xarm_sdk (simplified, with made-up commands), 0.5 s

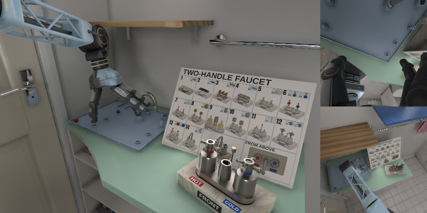R 673 150 927, 4 -22 -97, 50 -84 21, 152, tips 0 -90 176, 30 124 157, 0 88 178, -30 122 159. Camera 249 -393 1250, 72 56 -40, 61 -79 -1
arm.set_servo_cartesian([673.0, 150.4, 926.9, 167.8, 4.6, 29.5])
arm.set_gripper_position(850)
arm.move_thumb(0.0, -90.1, 176.1)
arm.move_index(30.3, 124.1, 157.3)
arm.move_middle(0.0, 87.9, 178.4)
arm.move_ring(-30.3, 122.4, 159.1)

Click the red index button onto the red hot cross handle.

arm.set_servo_cartesian([680.2, 240.7, 915.3, 166.6, 10.0, 28.5])
arm.move_thumb(0.0, -89.9, 176.1)
arm.move_index(30.3, 123.6, 157.7)
arm.move_middle(0.0, 87.8, 178.5)
arm.move_ring(-30.3, 125.7, 155.8)
